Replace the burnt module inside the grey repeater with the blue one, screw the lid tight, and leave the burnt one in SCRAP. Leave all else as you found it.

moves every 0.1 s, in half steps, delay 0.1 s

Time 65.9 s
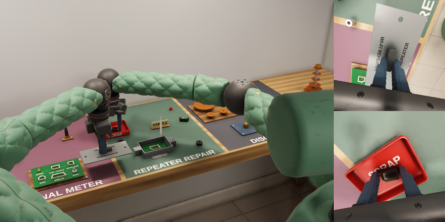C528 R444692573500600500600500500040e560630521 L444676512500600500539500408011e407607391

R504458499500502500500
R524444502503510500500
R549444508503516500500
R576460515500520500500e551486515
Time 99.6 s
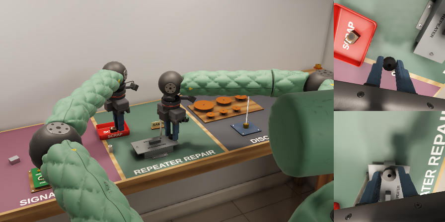C528 R501685548500600500571500429033e627627529 L453677552500600500553500415024e437614425

R500496497500390500500
R500494497500396500500
R500496497500434500500
R500496497500476500500
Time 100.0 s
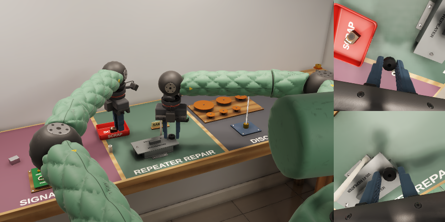C528 R501685548500600500600500498033e627627529 L453677552500600500553500415024e437614425

hold
R499496499501500499467
hold
hold
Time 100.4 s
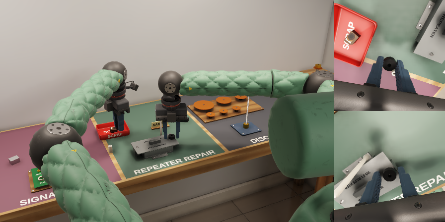C528 R501685548501600500600499503025e627628529 L453677552500600500553500415024e437614425

R500496497
R500496497499508501500
R500496497500546500500e493502501
R500496497501588501500
